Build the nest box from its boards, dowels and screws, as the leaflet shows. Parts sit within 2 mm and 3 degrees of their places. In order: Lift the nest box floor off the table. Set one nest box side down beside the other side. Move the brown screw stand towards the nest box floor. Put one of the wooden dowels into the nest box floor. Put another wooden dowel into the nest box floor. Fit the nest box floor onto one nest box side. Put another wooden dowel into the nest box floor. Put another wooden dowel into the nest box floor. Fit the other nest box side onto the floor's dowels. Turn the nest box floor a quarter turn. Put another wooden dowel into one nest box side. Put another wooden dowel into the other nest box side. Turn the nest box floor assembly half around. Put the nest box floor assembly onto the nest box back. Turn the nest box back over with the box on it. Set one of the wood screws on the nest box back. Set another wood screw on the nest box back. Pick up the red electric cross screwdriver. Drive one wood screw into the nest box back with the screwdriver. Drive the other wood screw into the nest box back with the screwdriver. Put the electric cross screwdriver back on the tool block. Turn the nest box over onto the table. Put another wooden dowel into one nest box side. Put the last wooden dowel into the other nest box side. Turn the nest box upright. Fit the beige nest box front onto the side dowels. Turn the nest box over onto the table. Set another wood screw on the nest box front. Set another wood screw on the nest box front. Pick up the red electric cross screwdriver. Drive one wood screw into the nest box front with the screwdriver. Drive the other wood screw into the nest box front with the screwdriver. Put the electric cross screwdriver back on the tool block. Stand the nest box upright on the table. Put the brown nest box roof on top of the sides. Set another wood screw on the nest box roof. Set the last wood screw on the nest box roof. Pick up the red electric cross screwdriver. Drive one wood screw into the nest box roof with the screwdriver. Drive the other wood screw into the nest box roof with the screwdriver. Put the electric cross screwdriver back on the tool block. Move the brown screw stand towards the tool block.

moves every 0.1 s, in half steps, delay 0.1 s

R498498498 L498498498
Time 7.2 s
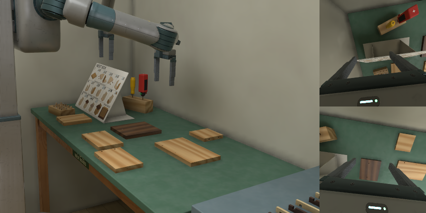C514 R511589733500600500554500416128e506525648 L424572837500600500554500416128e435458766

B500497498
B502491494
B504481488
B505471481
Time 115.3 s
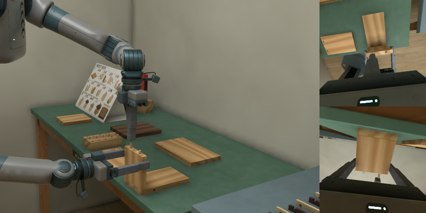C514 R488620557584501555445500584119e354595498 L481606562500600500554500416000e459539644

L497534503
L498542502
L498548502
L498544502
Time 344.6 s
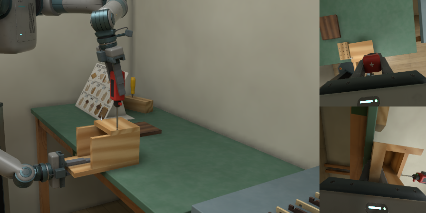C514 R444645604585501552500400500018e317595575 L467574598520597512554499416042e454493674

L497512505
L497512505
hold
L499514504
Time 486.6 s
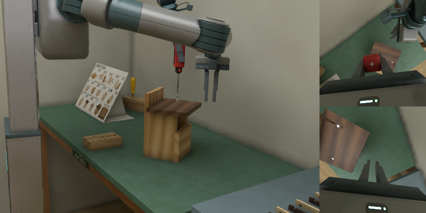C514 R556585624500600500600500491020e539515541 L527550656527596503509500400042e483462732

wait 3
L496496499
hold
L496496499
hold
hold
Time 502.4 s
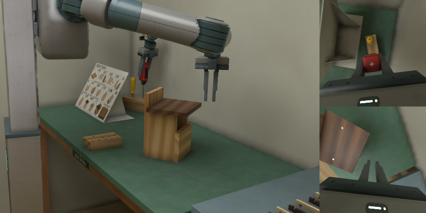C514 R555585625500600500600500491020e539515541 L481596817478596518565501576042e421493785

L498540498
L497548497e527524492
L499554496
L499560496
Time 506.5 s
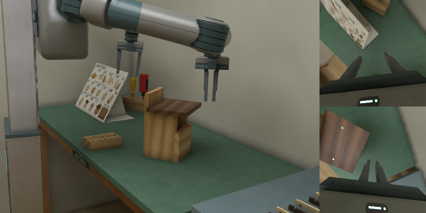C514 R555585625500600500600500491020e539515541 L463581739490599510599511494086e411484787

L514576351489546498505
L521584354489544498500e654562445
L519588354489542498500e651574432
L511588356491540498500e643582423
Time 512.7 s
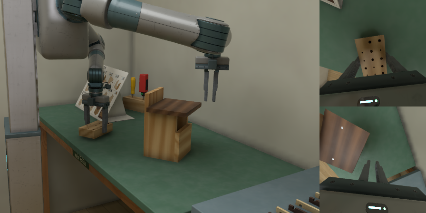C514 R555585625500600500600500491020e539515541 L429642699500600500590500456090e415545773

L405478636502462500500e328384555
L399466629502462500500e332376537
L396454623502460500500
L395444616502458500500
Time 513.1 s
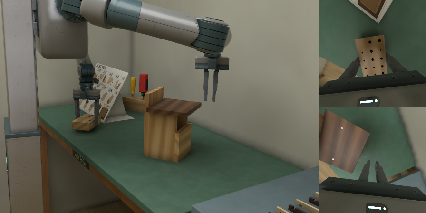C514 R555585625500600500600500491020e539515541 L413639721500600500597500476090e386527783

L391436610502456500500
L390436606502454500500
L391442610502452500500
L397460619500450500500e374386450
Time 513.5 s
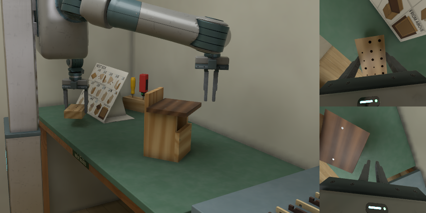C514 R555585625500600500600500491020e539515541 L396630739500600500600500501090e359504783

L403478626500450500500e399408451
L409498633502448500500
L409510637502448502500
L412520638502448502500
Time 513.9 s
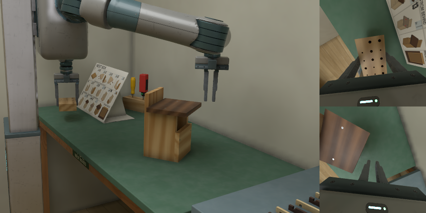C514 R555585625500600500600500491020e539515542 L380628760500600499596500529090e341488775

L415526634502448502500
L429532614504450499500
L444538590504454499500
L464542557502464500500
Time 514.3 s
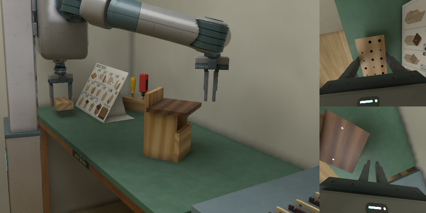C514 R555585625500600500600500491020e539515542 L367633780500600500584500555090e340485775

L480546529
L490548510500488502500
L497546503
L500532498
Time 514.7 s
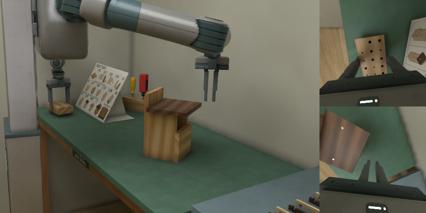C514 R555585625500600500600500491020e539515541 L364642786500600500575500566090e346492778

hold
hold
hold
hold
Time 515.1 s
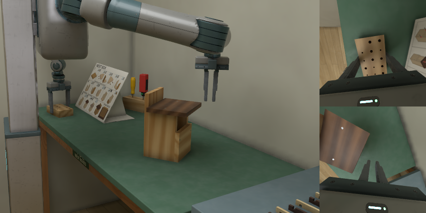C514 R555585625500600500600500491020e539515541 L364645786500600500575500566090e347494779

hold
hold
hold
L499496494
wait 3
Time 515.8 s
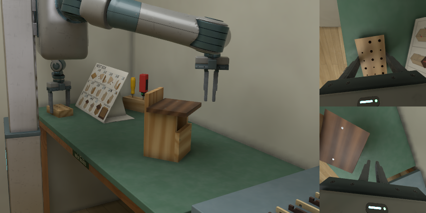C514 R555585625500600500600500491020e539515541 L364645786500600500575500566090e347494779

hold
L499498496500500498511
hold
hold
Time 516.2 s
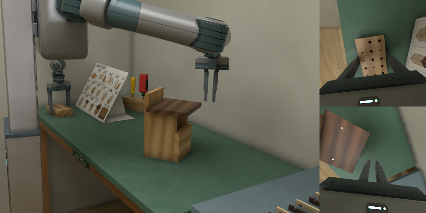C514 R555585625500600500600500491020e539515541 L364645786500600500575500566101e347494779

hold
L500484498
L500460498
L498432498
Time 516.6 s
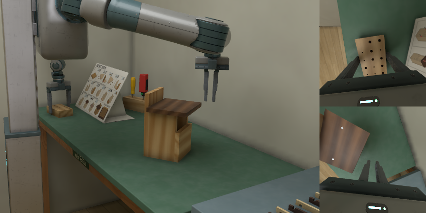C514 R555585625500600500600500491020e539515541 L364643786501600500575500566101e346492778

L497412497e450432470
L499398496e442422462
L499386496
L501386496
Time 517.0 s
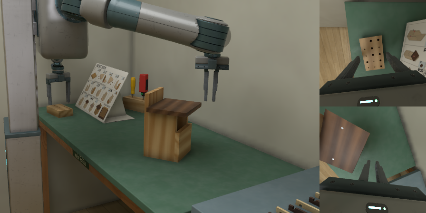C514 R555585625500600500600500491020e539515541 L364627786500600500575500566101e337480773

L499396496
L499422496
L500454498
L500478498500500500500
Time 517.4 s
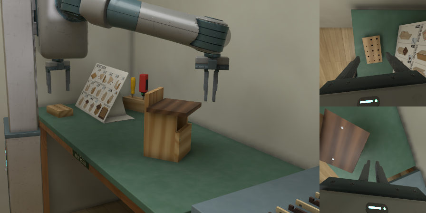C514 R555585625500600500600500491020e539515542 L364614786500600500575500566101e332470767

hold
hold
hold
L499498496
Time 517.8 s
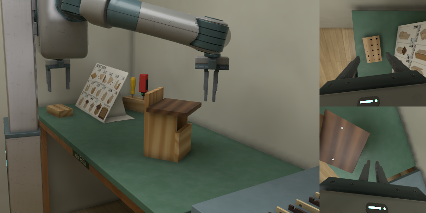C514 R555585625500600500600500491020e539515542 L364613786500600500575500566101e331469766

hold
hold
hold
hold
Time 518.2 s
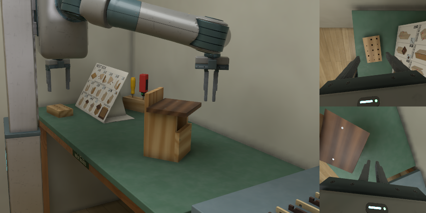C514 R555585625500600500600500491020e539515542 L364613786500600500575500566101e331469766

hold
hold
hold
hold
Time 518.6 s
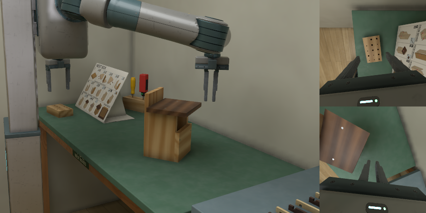C514 R555585625500600500600500491020e539515542 L364613786500600500575500566101e331469766

done
